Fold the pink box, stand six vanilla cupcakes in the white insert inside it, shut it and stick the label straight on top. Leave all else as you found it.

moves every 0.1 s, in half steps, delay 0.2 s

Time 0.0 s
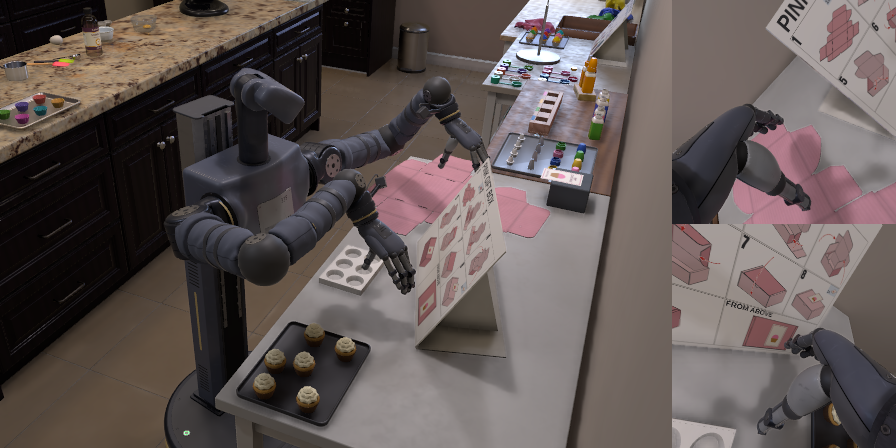C531 R534717557500600500581500441096t515488623i521606624m504606625r487607622l472604602e472672503 L588699654500600500419500559096t515512623i521394624m504394625r487393622l472396602e546707719

hold
R500496500 L500496500
R500486500e500486500 L500486500e500486500
R500472500e500470500 L500472500e500472500
R498458499e500460500 L498458499e500460500
R498450499e500454500 L498448499e499448502
R500446500e499452502 L500446500e499446502
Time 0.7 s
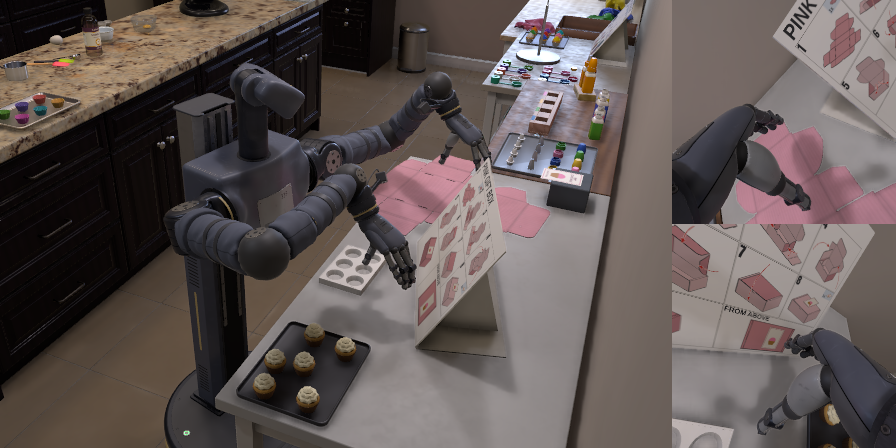C531 R534711557500600500581500441096t515488623i521606624m504606625r487607622l472604602e472666503 L588693654500600500419500559096t515512623i521394624m504394625r487393622l472396602e546702719

R500452500e499456502 L500454500e500454500
R500462500e500462500 L500462500e500462500
R500462500e500462500 L500462500e500462500
R500464500e500462500 L500462500e500464500
R500462500e500462500 L498462499e500462500
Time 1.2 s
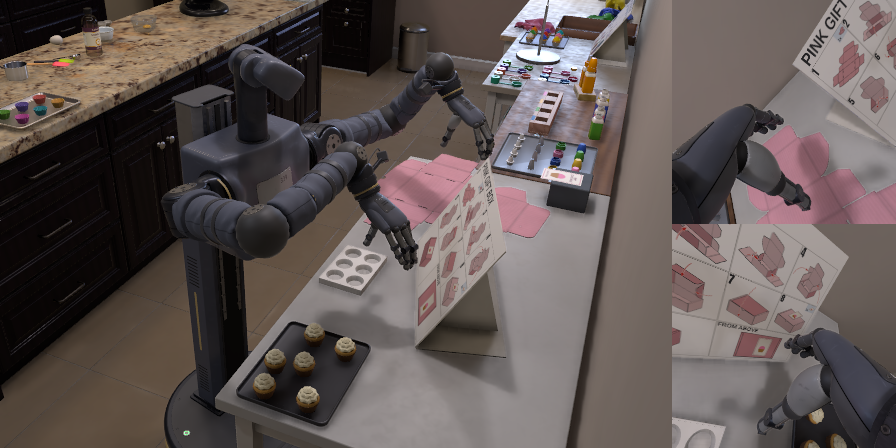C531 R534700557500600500581500441096t515488623i521606624m504606625r487607622l472604602e472657503 L588682654500600500419500559096t515512623i521394624m504394625r487393622l472396602e546691720

R500462500e500462500 L500462500e500462500
R498462499e500462500 L500462500e500464500
R498462499e500462500 L500460500e500462500
R500462500e500462500 L498462499e500462500
R500464500e500464500 L498464499e500464500
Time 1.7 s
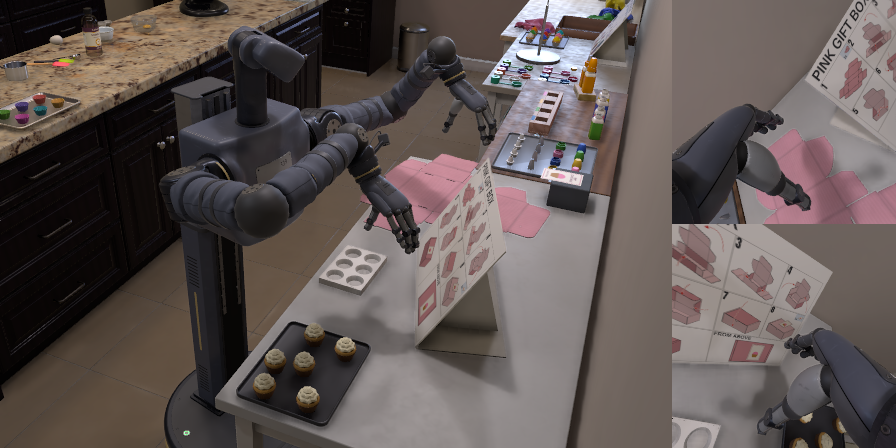C531 R534690557500600500581500441096t515488623i521606624m504606625r487607622l472604602e472646503 L588672654500600500419500559096t515512623i521394624m504394625r487393622l472396602e546681720

R500472500e501468498 L500472500e501474498
R500484500e501476498 L500484500e499488497
hold
L500500500
hold
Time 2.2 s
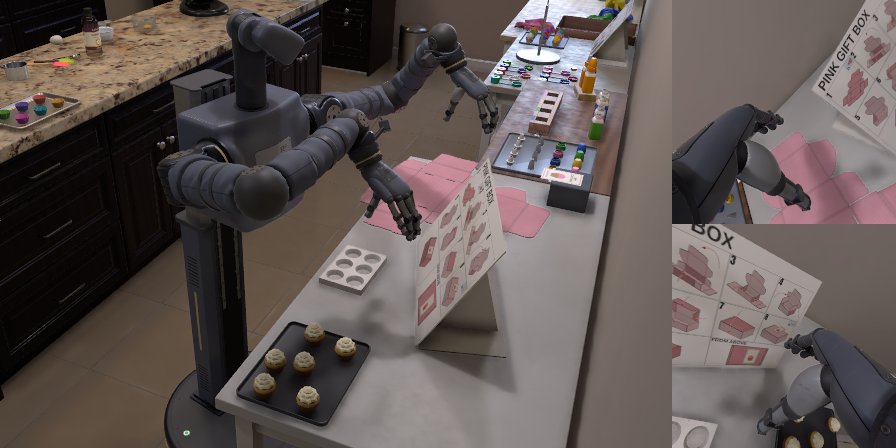C531 R534683557500600500581500441096t515488623i521606624m504606625r487607622l472604602e472637503 L588665654500600500419500559096t515512623i521394624m504394625r487393622l472396602e546673719

hold
hold
B498500498
B494500492
B489500484
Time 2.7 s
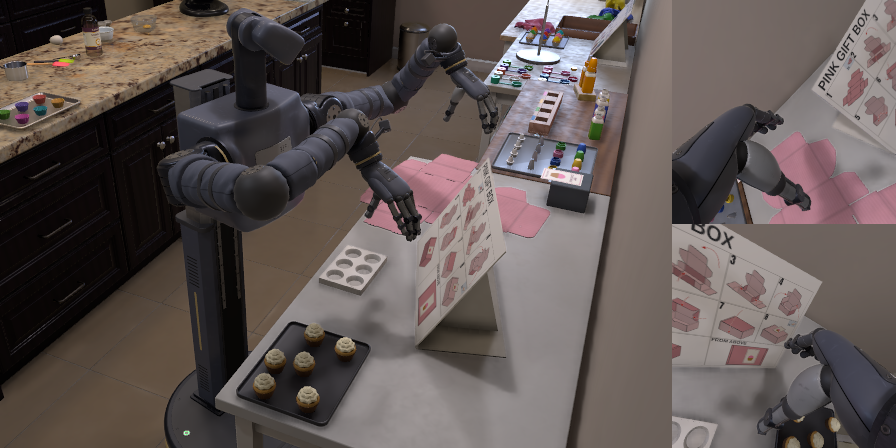C531 R534683557500600500581500441096t515488623i521606624m504606625r487607622l472604602e472637503 L588665654500600500419500559096t515512623i521394624m504394625r487393622l472396602e546673719

B483500476
L496496500 B476501469
R496498500 B470501461
B465501454
L497498501 B461502449
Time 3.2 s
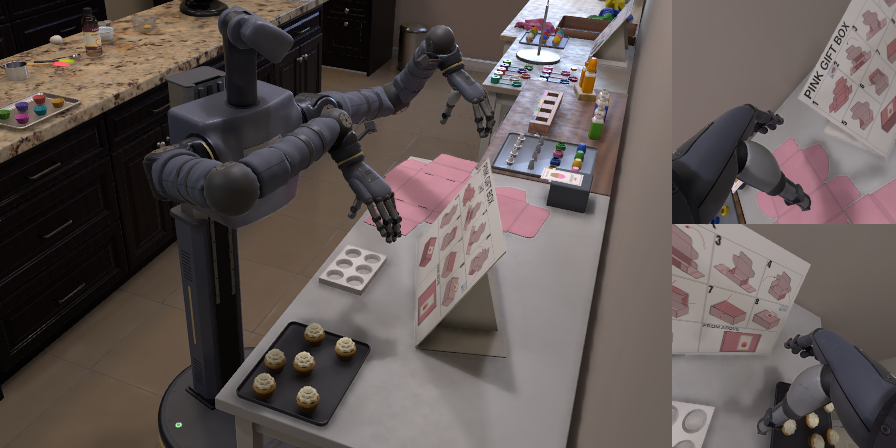C531 R522683555500600500576500434096t515488623i521606624m504606625r487607622l472604602e458637506 L584665647500600500424500565096t515512623i521394624m504394625r487393622l472396602e546673717

R497498501 B457502442
L498500499 B452503437
B448503432
L498498501 B445504427
R497498503 B442504424
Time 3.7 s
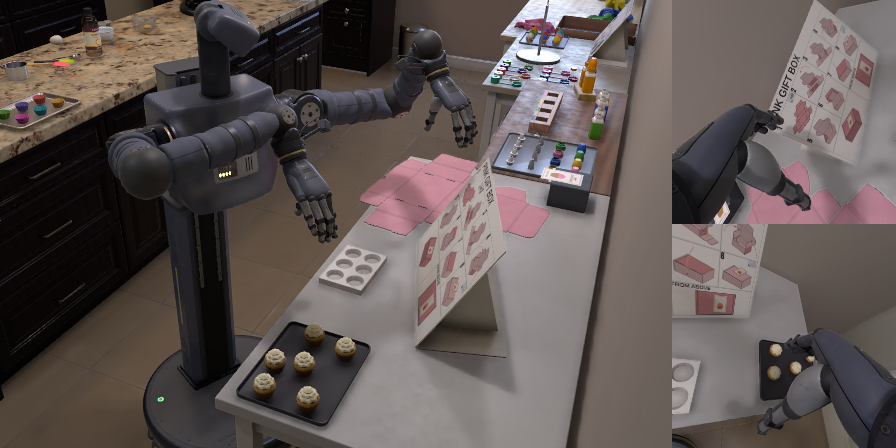C531 R489683556500600500560500420096t515488623i521606624m504606625r487607622l472604602e419637520 L569665632500600501440499580096t515512623i521394624m504394625r487393622l472396602e547673709

B439505421
B438505419
L500500502 B437505418
B436505418
B436505417
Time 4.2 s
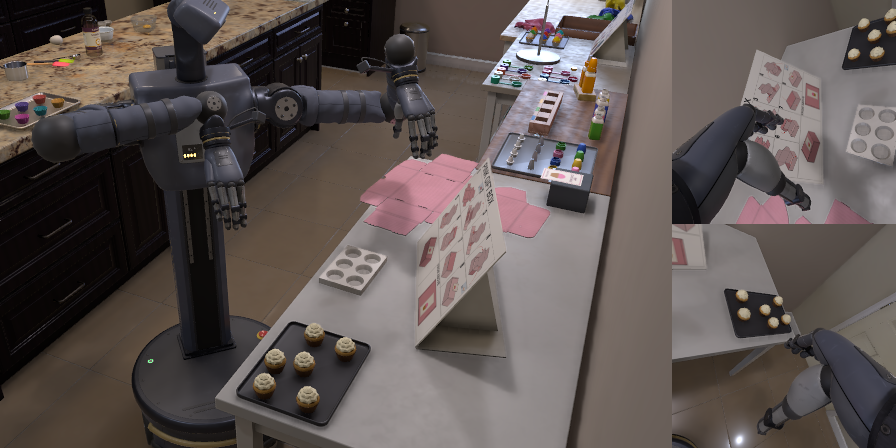C531 R445682568500600500534500406096t515488623i521606624m504606625r487607622l472604602e367637554 L544665618500600500466500594096t515512623i521394624m504394625r487393622l472396602e545672698

B436505416
R500500500 B437505418
B439505420
B441505423
B443505427
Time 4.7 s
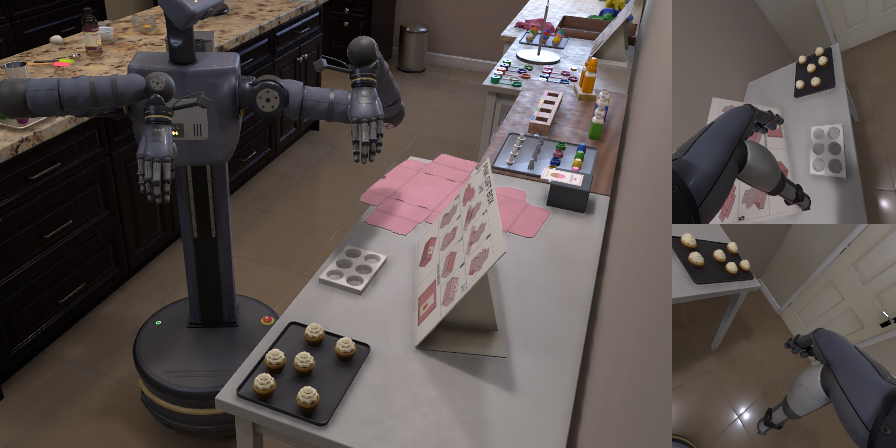C531 R404682595500600500503500400096t515488623i521606624m504606625r487607622l472604602e326637605 L514665612500600500496500600096t515512623i521394624m504394625r487393622l472396602e540672688

B446504432
L503500501 B450504437
B454503441
R503500498 B459503446
B464503453
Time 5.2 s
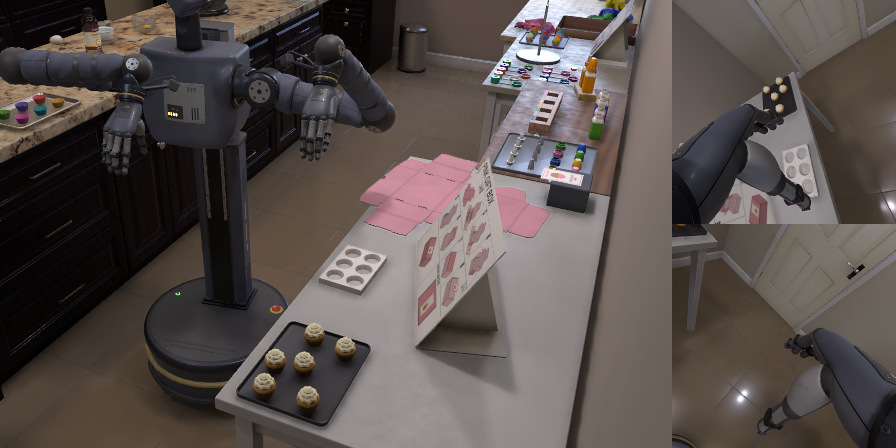C531 R376682631500600500475500403096t515488623i521606624m504606625r487607622l472604602e302637669 L486665616500600500525500597096t515512623i521394624m504394625r487393622l472396602e532672679

B469502460
L502500499 B474502469
B479502476
B485501483
R501502496 L501502499 B491501491
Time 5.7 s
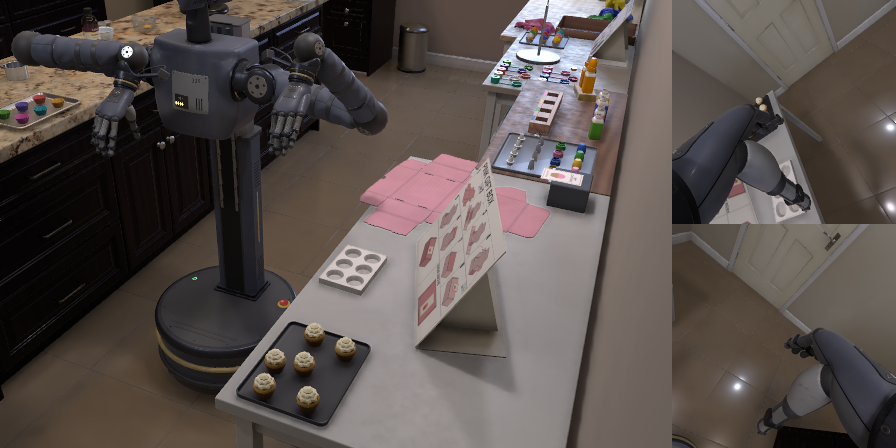C531 R366682650500600500461500408096t515488623i521606624m504606625r487607622l472604602e299637696 L473665620500600500539500592096t515512623i521394624m504394625r487393622l472396602e528672676

R501502496 B496501498
B493501506
B484501518
B471500535
R506494511 L507494513 B460499554
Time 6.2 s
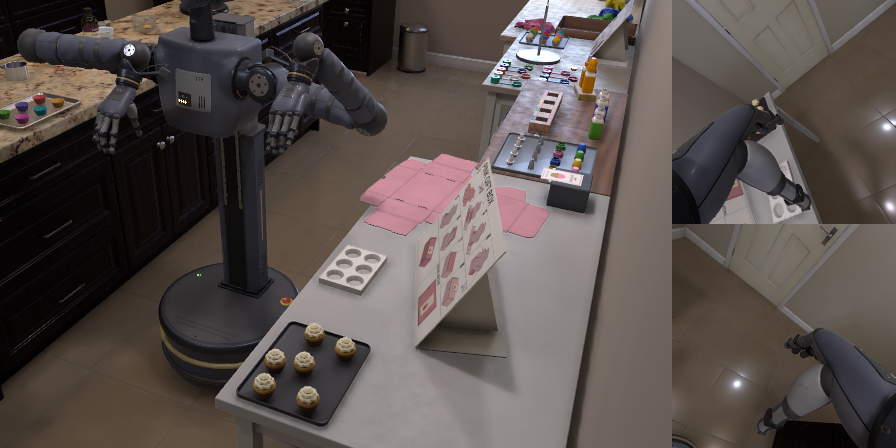C531 R367683654500600500460500408096t515488623i521606624m504606625r487607622l472604602e300637703 L473665622500600500540499592096t515512623i521394624m504394625r487393622l472396602e527673678

R510494510 B451498567
B444496575
L501500502 B439495582
R498500501 B435494585
B434494583
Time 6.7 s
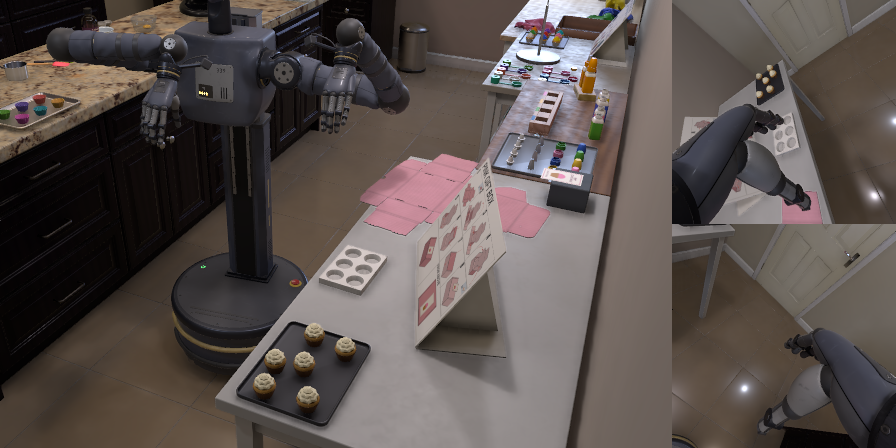C531 R396683671500600500478500402096t515488623i521606624m504606625r487607622l472604602e318637706 L506665660500600500522500598096t515512623i521394624m504394625r487393622l472396602e546673719

B436494580
B440494574
B445495567
B452496555
R495500497 B462496542
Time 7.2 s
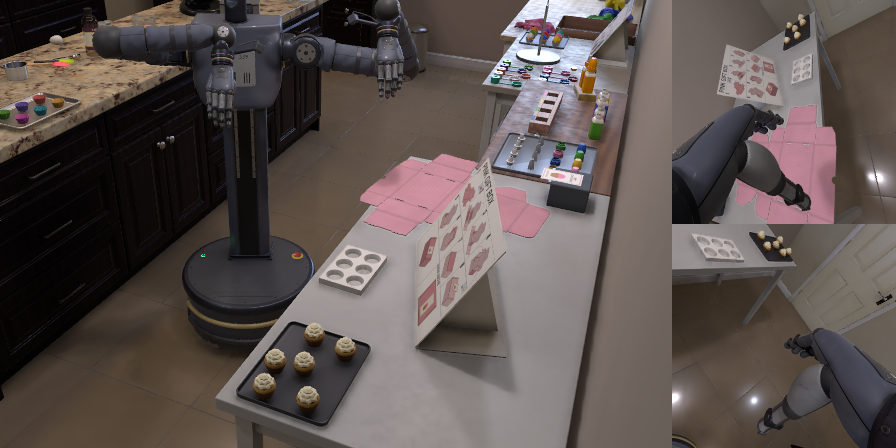C531 R433682706500600500509500400096t515488623i521606624m504606625r487607622l472604602e350637716 L541665730500600500491500600096t515512623i521394624m504394625r487393622l472396602e561674804

B473497530
L496502493 B485498514
R496504491 L498502488 B496498504
B506498507
B513498520
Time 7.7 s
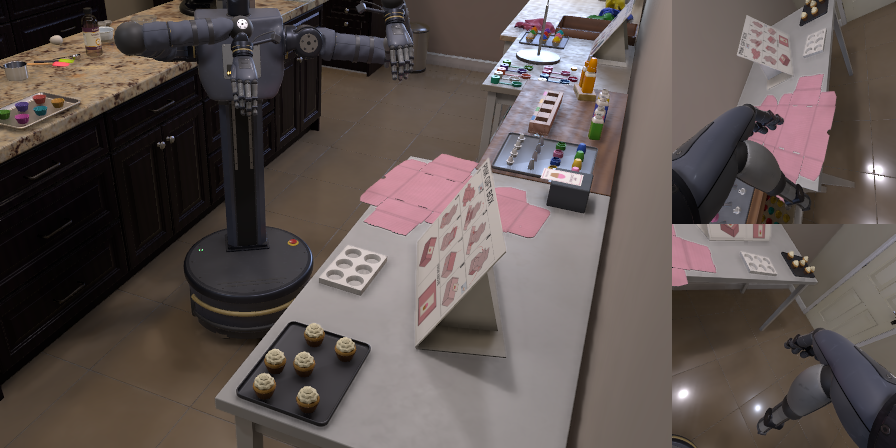C531 R441682720500600499519500402096t515488623i521606624m504606625r487607622l472604602e358637722 L546665755500600500481500598096t515512623i521394624m504394625r487393622l472396602e560674830

R504500497 B519499536
R506500501 L505502503 B525499549
B530500558
R502502498 B535501568
B540501577
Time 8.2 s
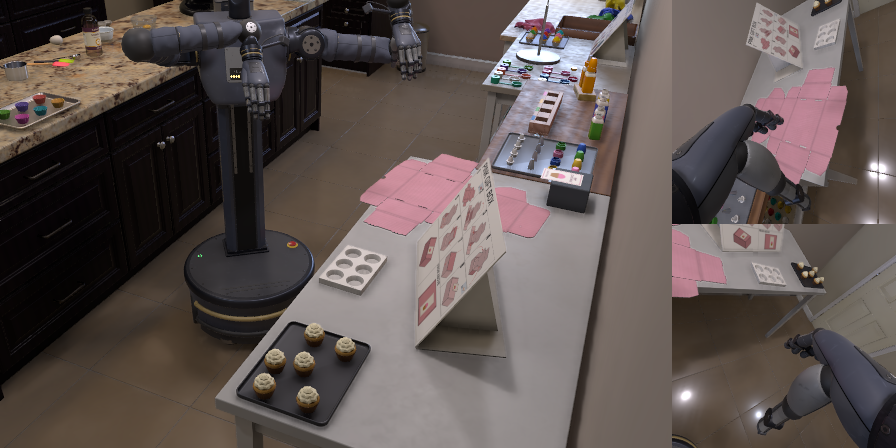C531 R452682713500600500527500404096t515488623i521606624m504606625r487607622l472604602e368637711 L554665757500600500472500596096t515512623i521394624m504394625r487393622l472396602e561673833

R502500500 L502500500 B544502581
B546503587
B547504591
L501500504 B548504590
L499500504 B548504587
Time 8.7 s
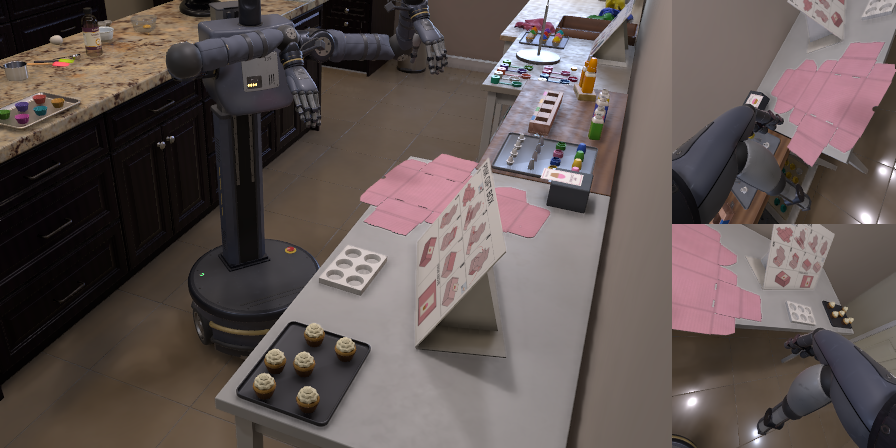C531 R492683704500600500554500416096t515488623i521606624m504606625r487607622l472604602e415637675 L577665775500600500446500584096t515512623i521394624m504394625r487393622l472396602e560674851

B546504584
R500500500 B544504580
B541504574
L499500502 B537504566
B532503556
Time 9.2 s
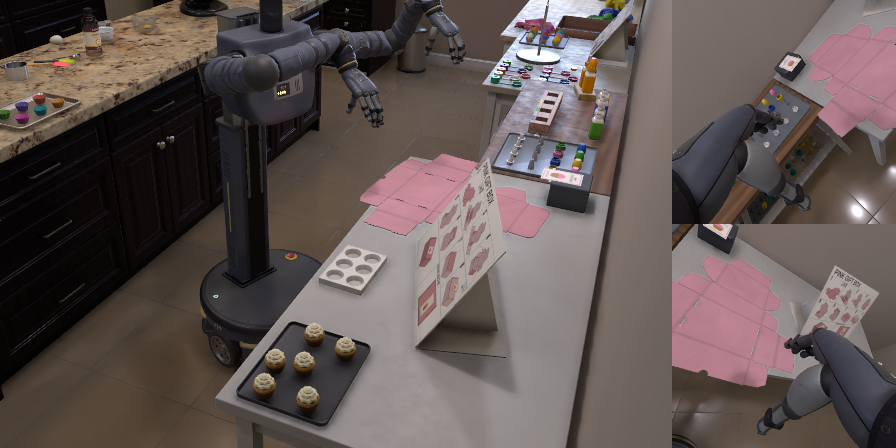C531 R528683706500600500574500433096t515488623i521606624m504606625r487607622l472604602e456637660 L591665797500600500426500567096t515512623i521394624m504394625r487393622l472396602e556674865

B526503544
R496498500 L497498498 B520502532
B513502521
R496498499 B507502509
R495498496 L497498498
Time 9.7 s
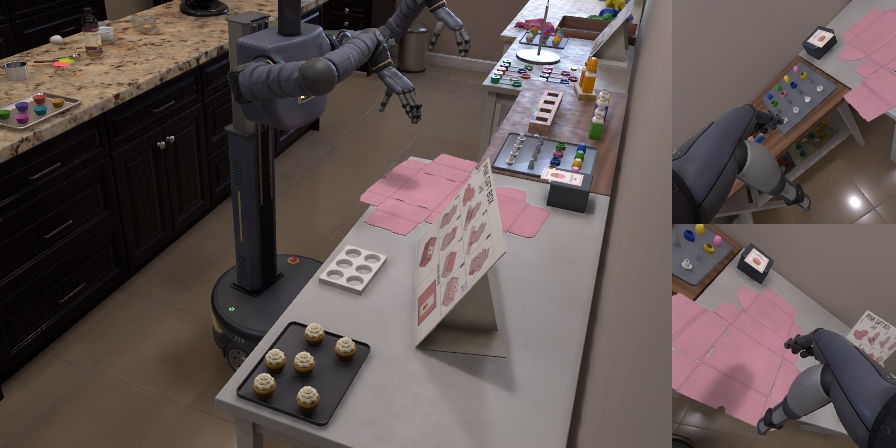C531 R552683714500600500585500448096t515488623i521606624m504606625r487607622l472604602e494637654 L598665814500600500415500552096t515512623i521394624m504394625r487393622l472396602e550674876

hold
L498498499
hold
hold
B500500500 E497500
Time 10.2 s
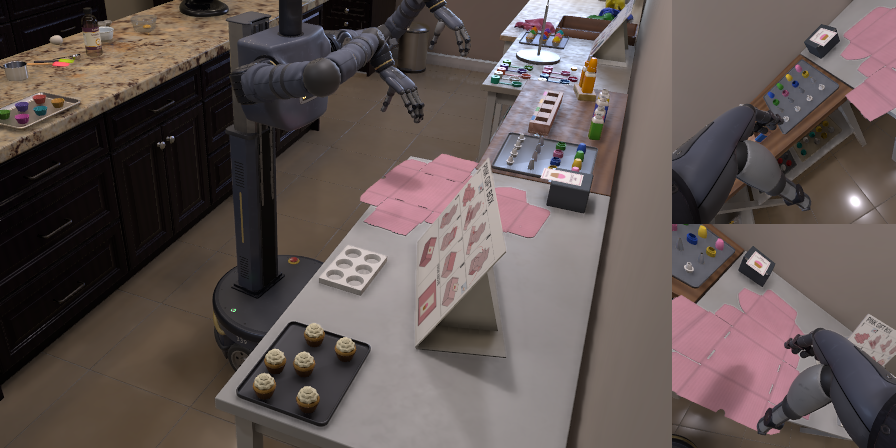C531 R552682713500600500585500448096t515488623i521606624m504606625r487607622l472604602e495637654 L598665814500600500415500552096t515512623i521394624m504394625r487393622l472396602e550673876

E481502
E454505
E421508
E390511
E365513
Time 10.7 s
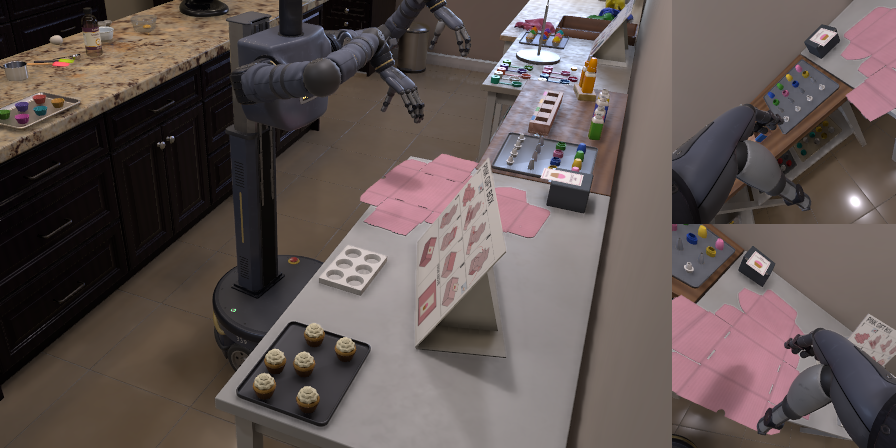C531 R552682713500600500585500448096t515488623i521606624m504606625r487607622l472604602e495637654 L598665814500600500415500552096t515512623i521394624m504394625r487393622l472396602e550673876

E350515
E346515
E353515
E370513
E397510
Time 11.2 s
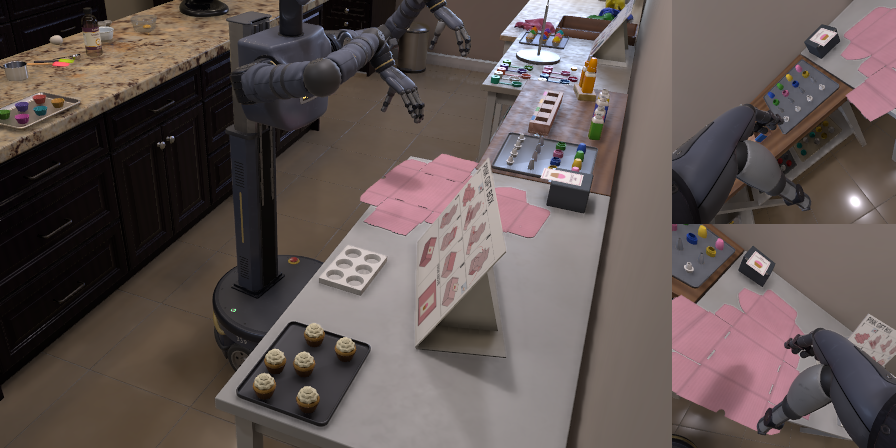C531 R552682713500600500585500448096t515488623i521606624m504606625r487607622l472604602e495637654 L598665814500600500415500552096t515512623i521394624m504394625r487393622l472396602e550673876

E431507
hold
hold
hold
hold
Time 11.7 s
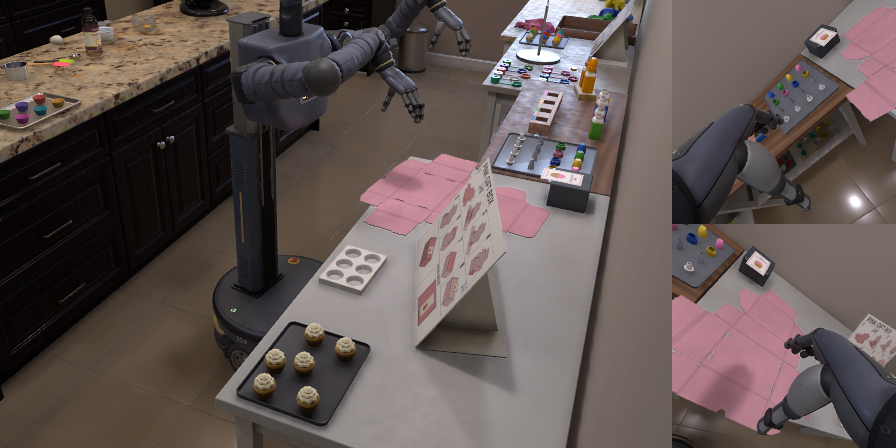C531 R552682713500600500585500448096t515488623i521606624m504606625r487607622l472604602e495637654 L598665814500600500415500552096t515512623i521394624m504394625r487393622l472396602e550673876

hold
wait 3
Le511510489
Le518522484
Le523524477
Le525524473
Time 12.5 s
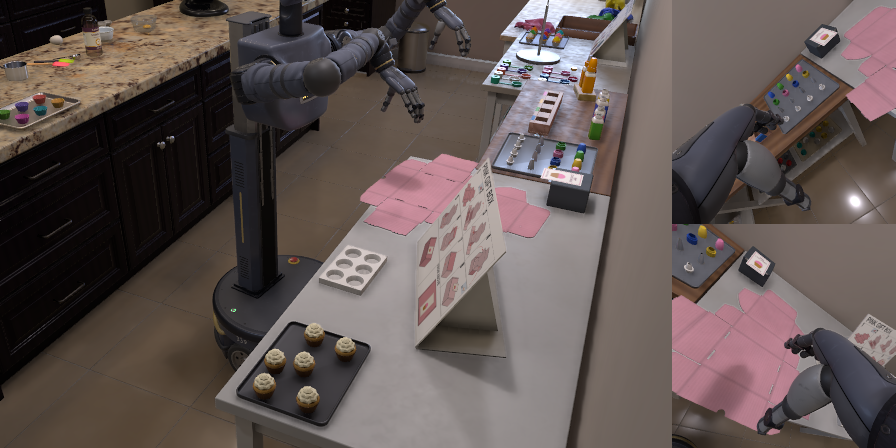C531 R552682713500600500585500448096t515488623i521606624m504606625r487607622l472604602e495637654 L598665814500600500415500552096t515512623i521394624m504394625r487393622l472396602e552675874

Le528528468
Le527528469
Le519518478
hold
hold
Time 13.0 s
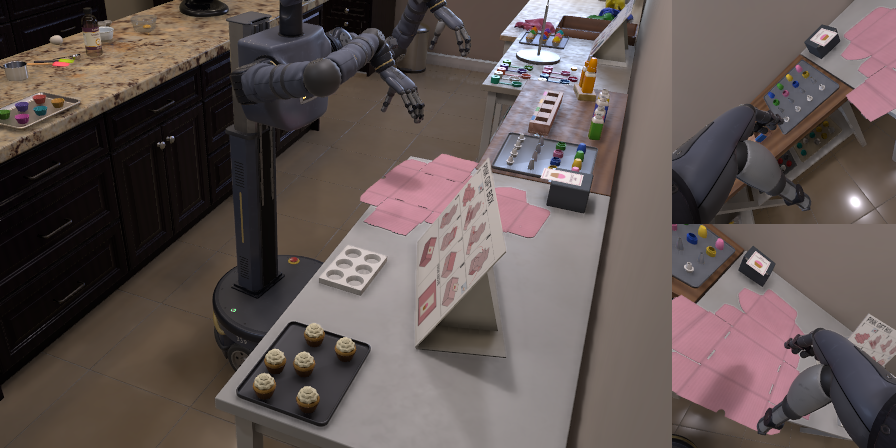C531 R552683713500600500585500448096t515488623i521606624m504606625r487607622l472604602e495637654 L598665814500600500415500552096t515512623i521394624m504394625r487393622l472396602e558682867

hold
Rm500497500
Ri498500500m500480498r500487501l500497502
Ri496500500m500453483r500460494l502476507
Ri495500500m502445459r502439468l506444494
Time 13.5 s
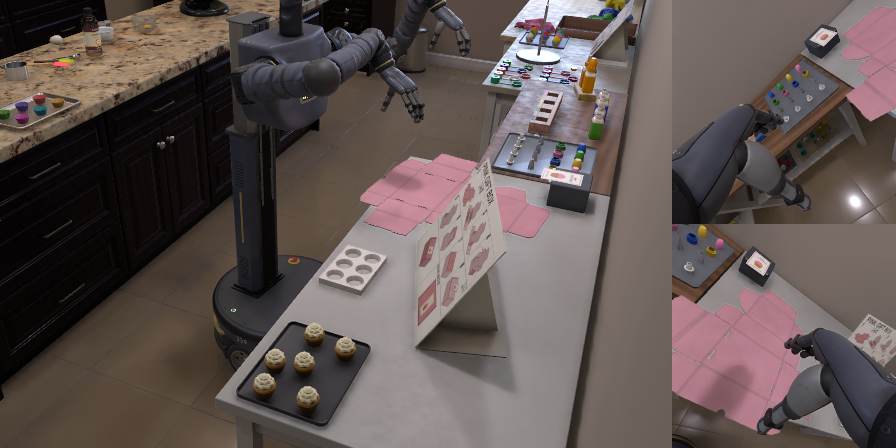C531 R552682713500600500585500448096t515488623i521606624m504604625r487606622l472604602e495637654 L598665814500600500415500552096t515512623i521394624m504394625r487393622l472396602e559682867

Rm503461454r503450451l507440465
Ri498500500m502485468r502476457l504463454
Rr501495479l501491465
Rm500500496
Rt500501500i500498500r500501494l501501495 L500500497
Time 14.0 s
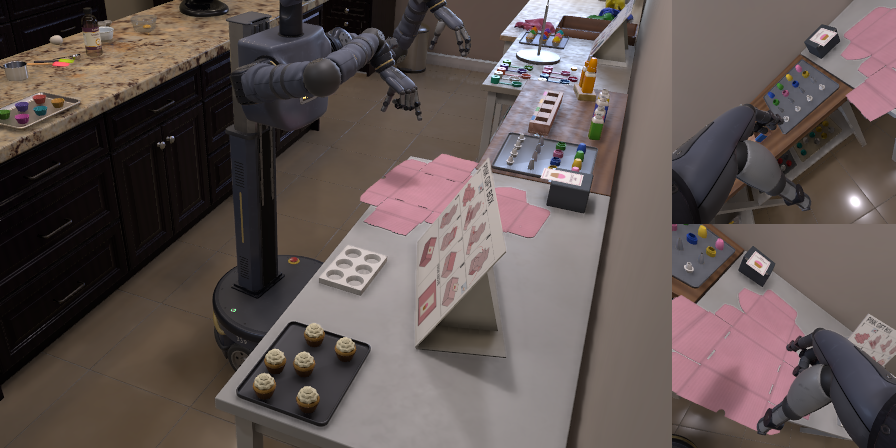C531 R552682713500600500585500448071t515488623i516605624m506544576r490540573l478538568e495637654 L598665814500600500415500552096t515512623i521394624m504394625r487393622l472396602e559682867

R493504500499498498500t500503501i500497501r500501495 L508514471500510500500e495488506
R484510502499496496500t500517504i500484504m500500498l501500497 L521532436500524500500e482462526
R480516500498494494500t500505501i500496501m500499500l500500499 L529544412500532500500e487448525
R479518499498494494500t500501500 L529548407500532500500e517480489
R482518499498494494500t500497499i500504499m500500501l500500501 L526546406497532500500
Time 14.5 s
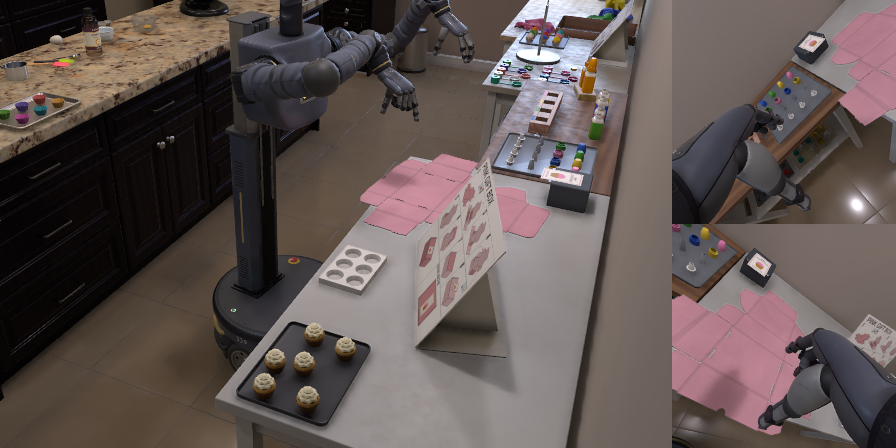C531 R550684713503600499587497450055t515498626i515594627m506544573r490540566l479539559e493638652 L602671803500600501423499564096t515512623i521394624m504394625r487393622l472396602e556675871

R484522499499494496500t500510502i500490502m500500498r500500498l500500499 L522546405497534500500t500499500i500501500m500502500r500502500l500501501
R486524501498492497500t500503500i500496500m500501500r500500499l500500501 L513546409499532498500t500495501i500503501r500504500l500502501
R484524499496492495500t500505501i500495501m500500499l501500500 L503544412499532498500t500497501m500501500r500503500l500501501
R483526501498494494500t500493498i500507498m500500501r500500501l500500501 L491542413499530498500t500494501i500504501m500501500r500504500l500503502
R484528499498494494500t500499499i500501499 L483542412500530500500t500487503i500508502m500503501r500505500l500505502
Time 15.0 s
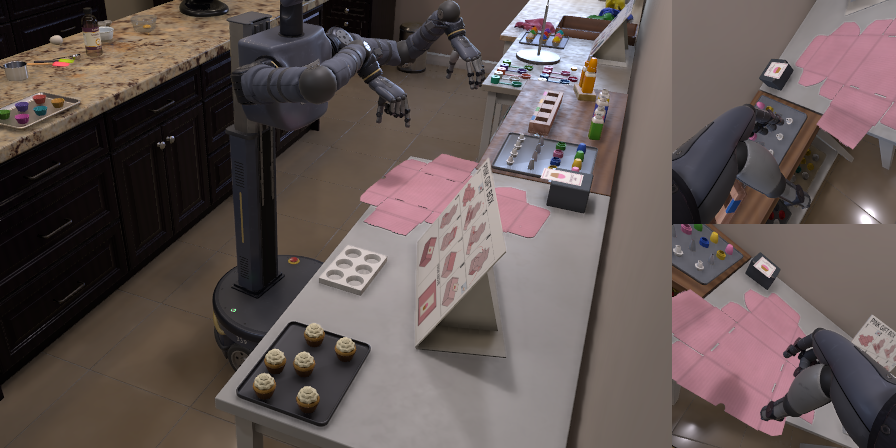C531 R546690713507600497589492456052t515500626i515592627m506544573r490540565l479539559e491641650 L607683779500600501445499584096t515509624i521397625m504395625r488397622l472397603e568685855

R486530498498494494500 L479542407500530500500t500496500i500505500m500505500l500502501
R489530499498494494500t500504499i500497499 L477540404498532501500t500498500i500503500r500504500l500501501
R489532499498494494500i500497500 L474538404497532500500t500502499i500501499m500504500r500504500l500502501
R489534499498494494500t500503499i500496497 L471538404499530498500t500499499i500503499m500505500r500504500l501502501
R489536499498494494500t500505497i500495495e497518492 L471538404499530498500m500505500r500504500l500504502
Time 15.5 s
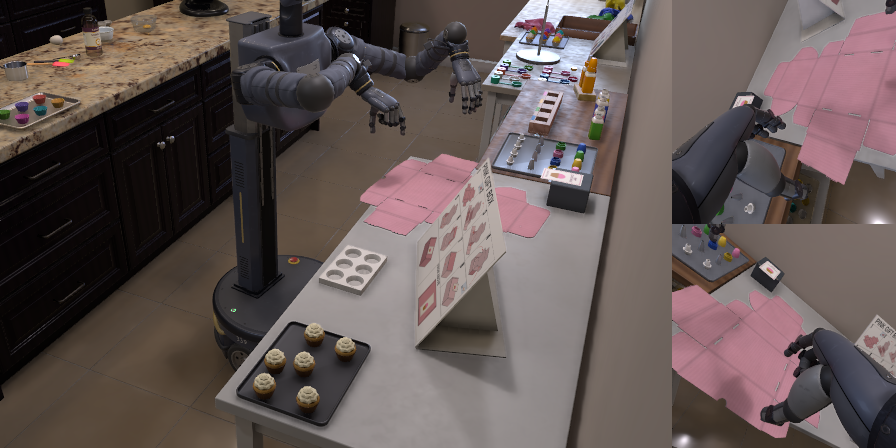C531 R543697713513599496591486461052t515501624i516592625m506543574r490540566l478539560e491645648 L602693756499600501469499595085t515502625i521404626m504400625r488402622l472400605e574692840

R490536500498494494500t500508496i500494497 L471540404500532500500t500497500i500504500m500504500r500504500l500503501
R492538499496494495500t500514499i500488501m500500498r500500498l501500498 L472542408500532500500t500496500i500504500m500505500r500504500
R492540499498494497500t499500499i499498496m500500501r500500501l501500500 L472542411498532501500t500498500i500502500m500501500r500504500l500504501
R492540499499492496500t500499494i500500492m500500501r500500501 L472542418497532500500t500488501i500507501m500503500r500504500l500503501
R492542499498492494500t500498492i500503492m500500501r500500501l500500501 L473544422499530498500t500496500i500505500m500505500r500504500l500504501
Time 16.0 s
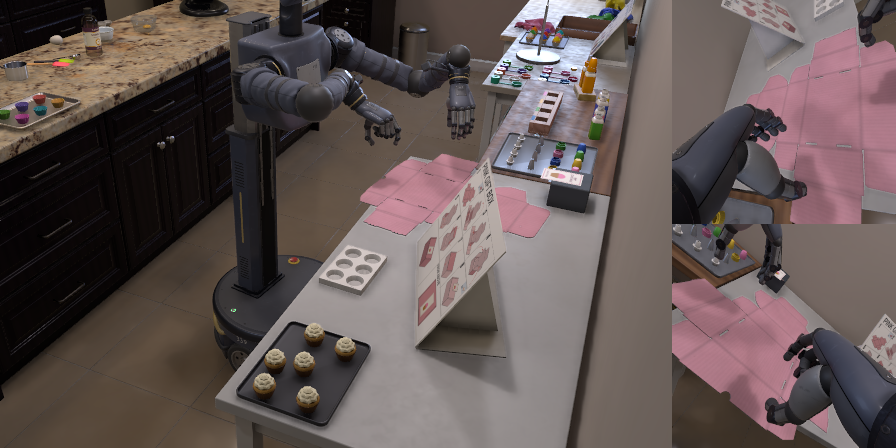C531 R540708713518598494592481467034t515513622i515580622m506543573r490540565l479539559e490653646 L594705729500600501501499600074t515498625i521410625m504408625r488409622l472408608e577699816

R493542498498494494500t500502491i500499492e499528498 L475546428499530498500t500497500r500503500l500503501
R494544499498494494500t500504492i500496493e499524496 L478548436500530500500t500500499m500505500r500502500
R494546499498494494500t500505497i500497500 L484552447500530500500t500494500i500503500m500502500
R493548500498494494500t500510498i501491499m500500497r500500498l500500498 L487556457498528501500t500501500i500500501
R496560498497496490500t500501498i500500499m500501500r500500499l501500500 L490572475498518501500t500501500i500499500m500501500
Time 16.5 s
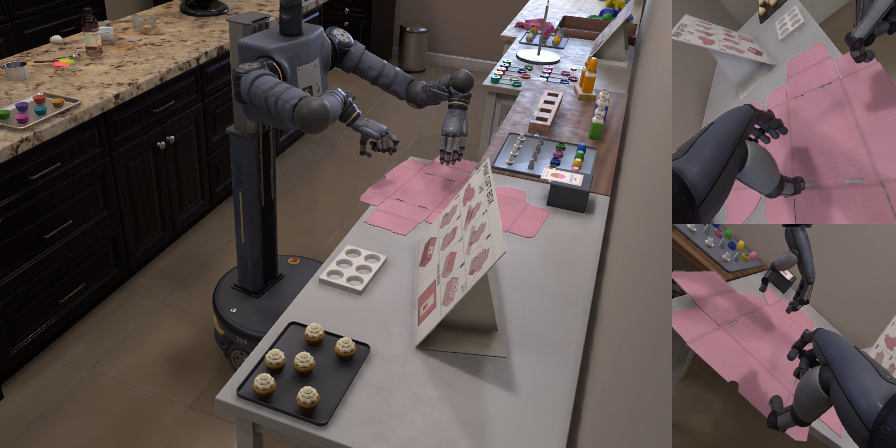C531 R539719712524597494593476473033t515513610i515579610m506543574r490540566l479539560e490659645 L588716712500600501526499596063t515492625i521415625m504413625r488414621l472412609e576701803

R500576497495498484500t500505500i501495497m500500499r500500499l500500499e505562504 L494590492499506498500
R500560500495498486500t501510499i502490496m500500497r500500497l500501498 L497574502
R501526502t500498499i500502500m500500501r500500501l500500501 L500532503
Rt500494497i499507499m500500502
Rt500492498l500500502
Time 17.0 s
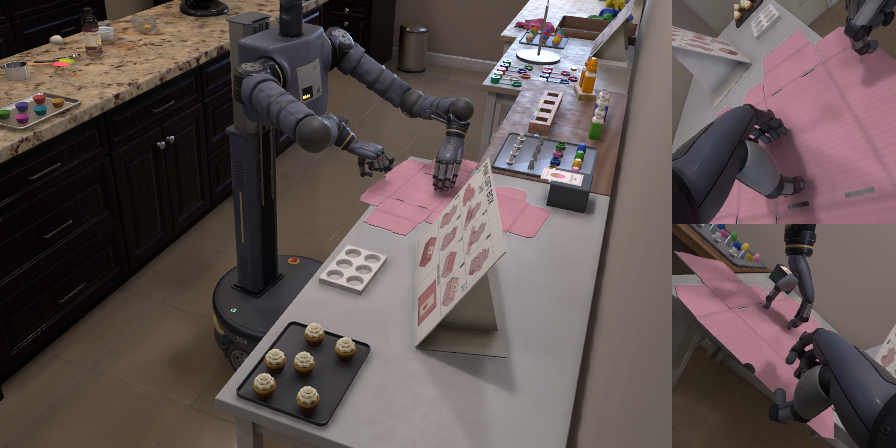C531 R539734712533594491591466476017t516524609i517569608m506544571r490540564l478540557e490672645 L586735707500600500537500593063t515492625i521414625m504414626r488414621l472412609e571708799

hold
hold
hold
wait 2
L500518500
L501534502
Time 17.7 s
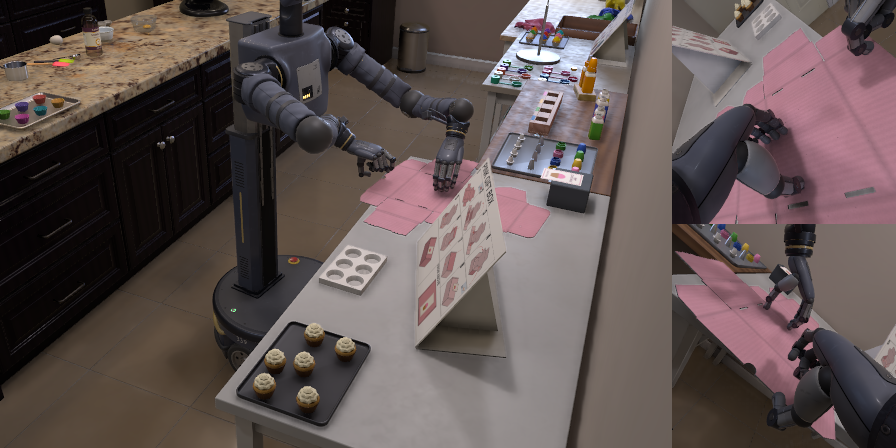C531 R539734712533594491591466476030t516516607i516579607m506544574r490540566l478539560e490672645 L586735707500600500537500593063t515492625i521414625m504414626r488414622l472412609e571708799

L501528502
L501526502
Lt500499500
R506502498
R506504498502500499500
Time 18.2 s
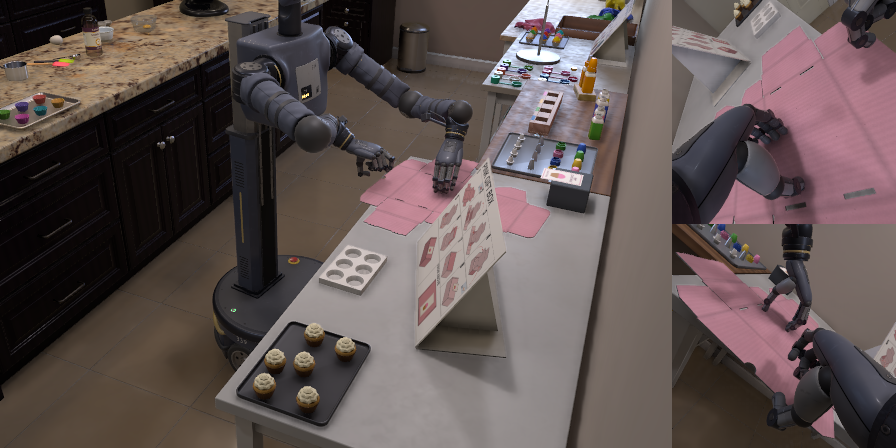C531 R538733712533594491591465476030t516516607i516579607m506544574r490540566l478539560e490672645 L586736707501600500536500593063t515493624i521415625m504415625r488414622l472412609e571709799

R508520494499500488500 Lt499498501
R510540493495498481500 Lt499497501
R511544491496498485500e499534506 Li500500501m499499501
R515538491e500518503
R523522487e498500497 Lm499498501
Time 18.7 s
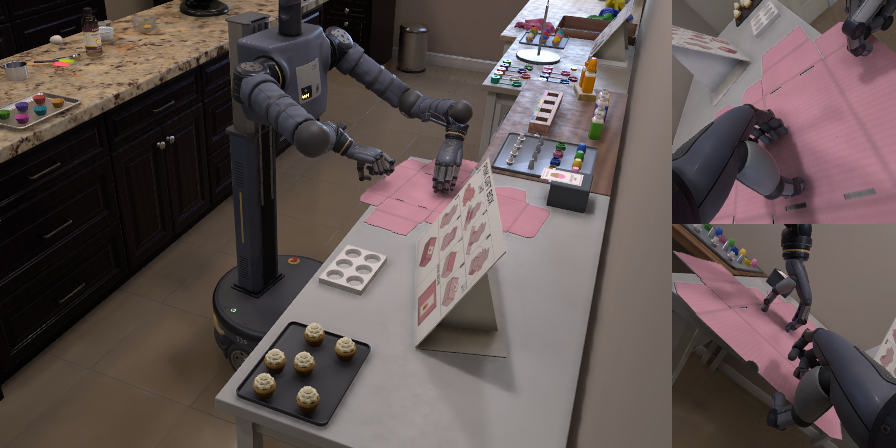C531 R539737711540591490588458477030t516516607i516579607m506544574r490540566l478539560e490677646 L586736707501600500536500593063t515493625i521415625m504415625r488414622l472412609e571709799

R529506482e495488494 Lt500498500m500499500
R525488483e494482492 Lt500493500i500504500m500502500
R515474491501500502500e497474492 Lt501486499i500508499m500504499
R512460493502502509500e500460493 Lt501481498i500510499m500505499
R519448488504506515500e497446490
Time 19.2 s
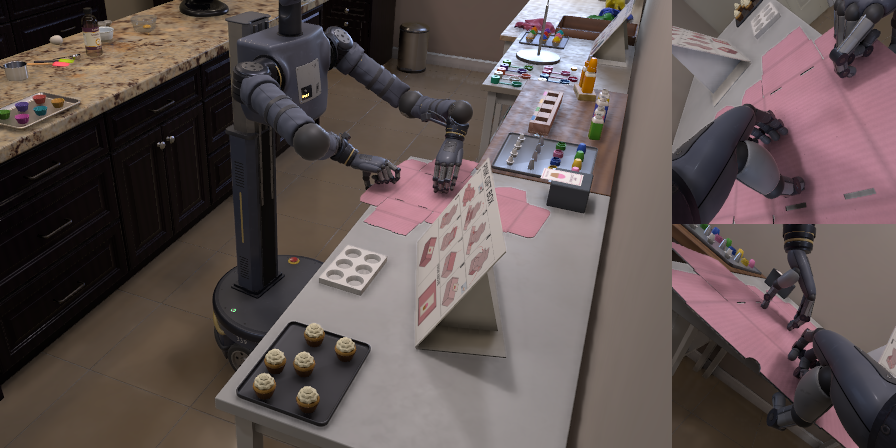C531 R545741708543590489587456478030t516516607i516579607m506544574r490540566l478539560e489677645 L586736707501600500537500593063t515493625i521415626m504415625r488414622l472412609e571709799

R530446480506510521500e495438491 Lt500486499i500506500m500500501
R542448473508512527500e495432494 Lt500493500i500503500m500498501e494510505
R556458465509512528500e494438495 Lt500498500i500501500m500497500
R564472458509510528500e496446498 Lt500500501m500497500
R569486455510510525500e504460505 Lt500502500i501500500m500497500
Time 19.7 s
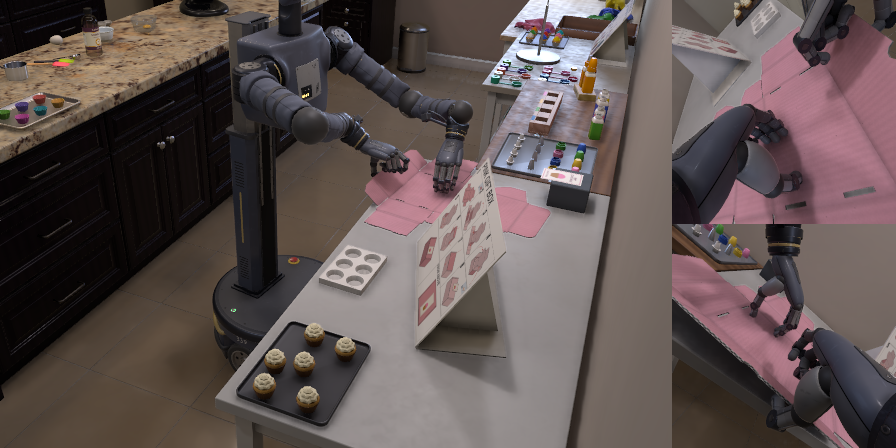C531 R549729705529595491591470471032t516514608i516579607m506544574r490540566l478539560e488664644 L586736707501600500536500593052t515485624i521417625m504420625r488414622l472412609e571709799

R567500456510510523500t499502499 Lt500503500i501499500
R561514461509508518500 Lm500498500
R556522465507508515500 Lt500503501
R547528469504506512500t499502499 Li500498501
R535528476505504509500t499502499 Lt500504501
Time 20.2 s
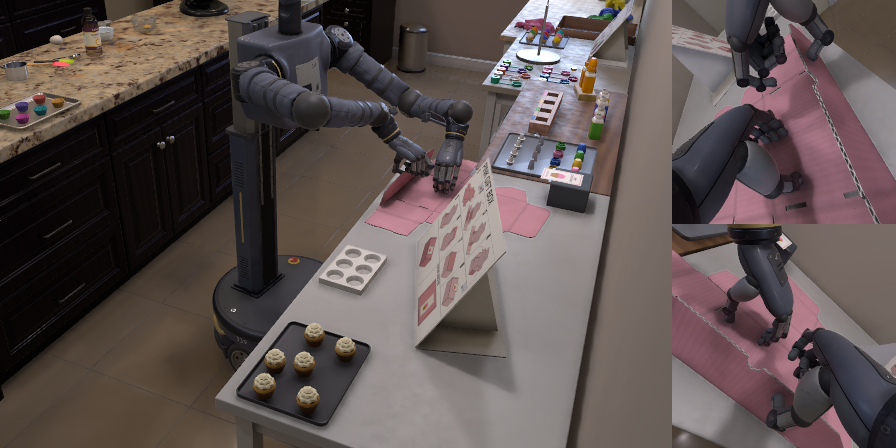C531 R564727695507600498592493462031t516515607i516579607m506544574r490540566l478539560e490656645 L586736707501600500536500593054t515486624i521418625m504417625r488414622l472412609e570708799

R522520486
R513512490
Li501498500
hold
R505508496
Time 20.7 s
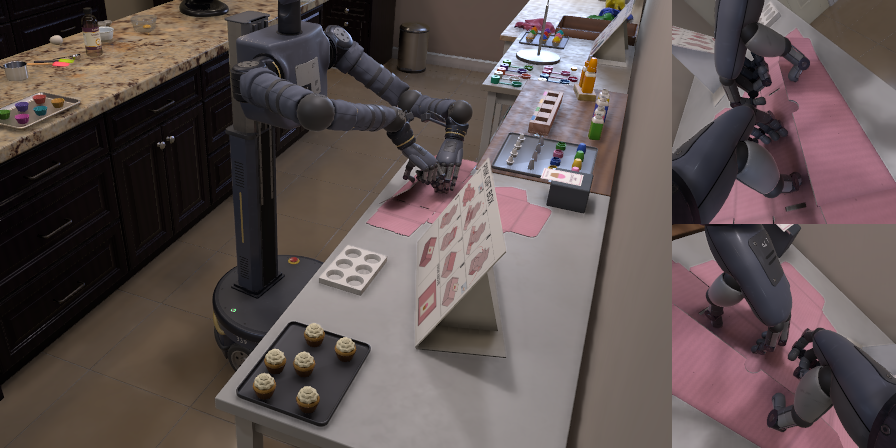C531 R570730691500600501591500459031t515515607i516579607m506544574r490540566l478539560e492658646 L586736707501600499536500593055t514487624i520418625m504415625r488414622l472412609e570708799

R491494505498496497500
R475476517496492495500t500502499 L502524503
R460464523499488498500 L499510506
R450458521501484504500 L493496510
R437452500504480512500e448460475 L467492523
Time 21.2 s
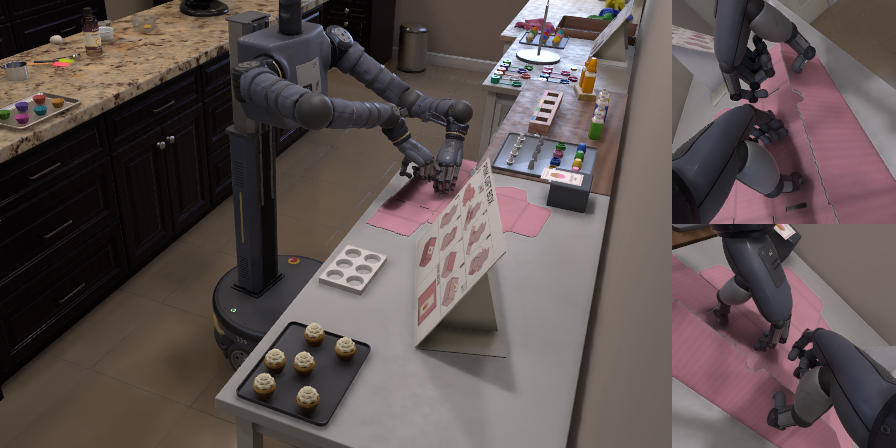C531 R566727694502600499593498462029t515517607i516579607m506544574r490540566l478539560e490657645 L586736707501600500537500593055t515487624i521417625m504415625r488414622l472412609e570708798

R420450481505478516500e423454466 L441492535
R404464473505478516500t500499500e408468462 L427496543t500502500i500499500
R394486473504480515500t500498500e401488463 L429500542
R395502472503482513500t500498501e400500468 L454518528
R401508470501478512500 L481534512
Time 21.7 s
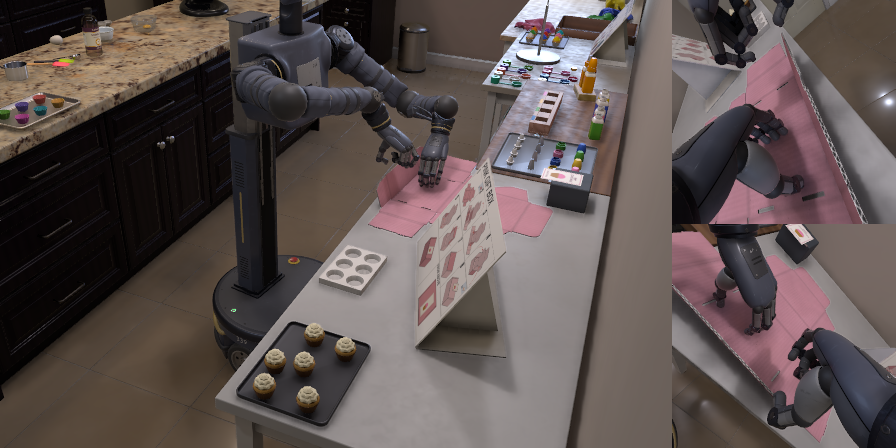C531 R542716690490599502598510481029t515517607i516579607m506544574r490540566l478539560e469647636 L572735716501600500536500593061t515491625i521415625m504415625r488414622l472412609e568713810

R410520468500472510500 L495528504
R423534469500468507500
R457526480501478504500
L502528503t503499500i502499500
R504502499 Lm500499501
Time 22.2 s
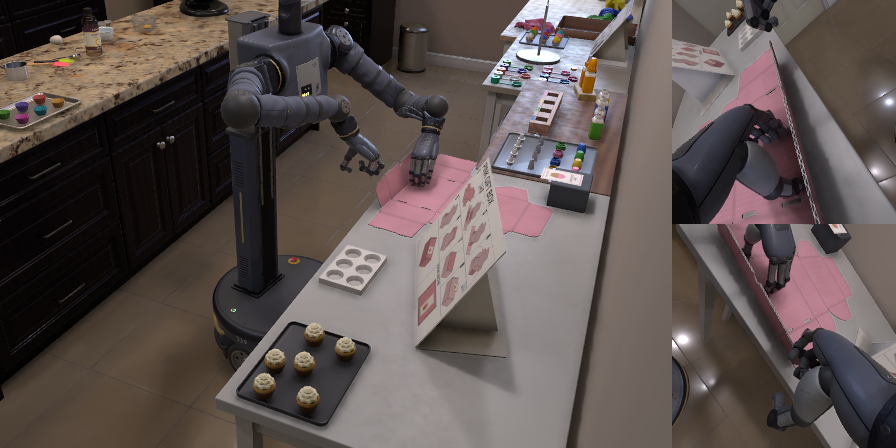C531 R520721683483599500599517504030t515516607i516579607m506544574r490540566l478539560e444652631 L569736717501600499536500593063t513493624i520416625m504415625r488414622l472412609e567714812

Lt504498501
hold
Lt504498501i501500501
R503502498
R505504496 Lt505498501
